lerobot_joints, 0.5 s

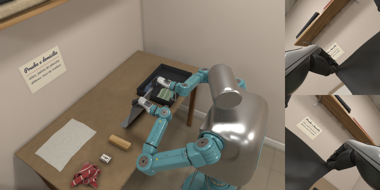R joints 76 36 -74 128 -10 -89 77, 573 -111 1079, 76 0 -64, 64 0 76, 0, tips 15 38 126, 21 51 126, 3 49 125. L joints 67 31 -65 127 -15 -88 68, 573 98 1077, 76 0 -64, -64 0 -76, 0, tips 16 -41 125, 23 -51 126, 4 -49 125. Torso joints 267. Base. Camera -9 818 2006, 43 -60 -68, -84 -54 -6
{"right_j1.pos": 75.8, "right_j2.pos": 36.5, "right_j3.pos": -73.9, "right_j4.pos": 128.5, "right_j5.pos": -10.3, "right_j6.pos": -88.7, "right_j7.pos": 77.0, "right_grip.pos": 0, "right_thumb_x.pos": 14.5, "right_thumb_y.pos": 38.2, "right_thumb_z.pos": 125.9, "right_index_x.pos": 21.0, "right_index_y.pos": 51.0, "right_index_z.pos": 125.8, "right_middle_x.pos": 3.4, "right_middle_y.pos": 48.8, "right_middle_z.pos": 125.2, "left_j1.pos": 66.9, "left_j2.pos": 30.9, "left_j3.pos": -64.8, "left_j4.pos": 127.2, "left_j5.pos": -14.6, "left_j6.pos": -88.0, "left_j7.pos": 68.1, "left_grip.pos": 0, "left_thumb_x.pos": 15.6, "left_thumb_y.pos": -40.7, "left_thumb_z.pos": 124.8, "left_index_x.pos": 22.6, "left_index_y.pos": -50.6, "left_index_z.pos": 125.8, "left_middle_x.pos": 4.3, "left_middle_y.pos": -49.4, "left_middle_z.pos": 124.6, "t1.pos": 266.7, "forward.pos": 0.0, "left.pos": 0.0, "turn_left.pos": 0.0}

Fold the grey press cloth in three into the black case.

{"right_j1.pos": 83.5, "right_j2.pos": 35.0, "right_j3.pos": -68.3, "right_j4.pos": 127.4, "right_j5.pos": 0.2, "right_j6.pos": -90.5, "right_j7.pos": 72.2, "right_grip.pos": 0, "right_thumb_x.pos": 16.2, "right_thumb_y.pos": 58.3, "right_thumb_z.pos": 119.1, "right_index_x.pos": 19.8, "right_index_y.pos": 39.0, "right_index_z.pos": 121.1, "right_middle_x.pos": 4.1, "right_middle_y.pos": 44.3, "right_middle_z.pos": 122.6, "left_j1.pos": 74.8, "left_j2.pos": 28.4, "left_j3.pos": -59.2, "left_j4.pos": 126.2, "left_j5.pos": -5.1, "left_j6.pos": -91.5, "left_j7.pos": 62.8, "left_grip.pos": 0, "left_thumb_x.pos": 16.4, "left_thumb_y.pos": -56.7, "left_thumb_z.pos": 118.8, "left_index_x.pos": 20.5, "left_index_y.pos": -40.7, "left_index_z.pos": 121.8, "left_middle_x.pos": 4.6, "left_middle_y.pos": -45.7, "left_middle_z.pos": 122.6, "t1.pos": 265.7, "forward.pos": 0.0, "left.pos": -0.1, "turn_left.pos": 0.0}
